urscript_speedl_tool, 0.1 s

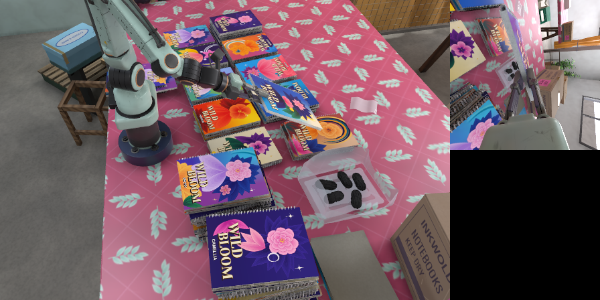R 79 557 650, 81 54 22, 52 -84 14, 7. Camera 847, -1 76 65, 100 2 0

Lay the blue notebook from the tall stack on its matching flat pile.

speedl(in_tool([0.178, 0.036, 0.146, 0.06, 0.12, -0.05]), a=5)
rq_move(255)
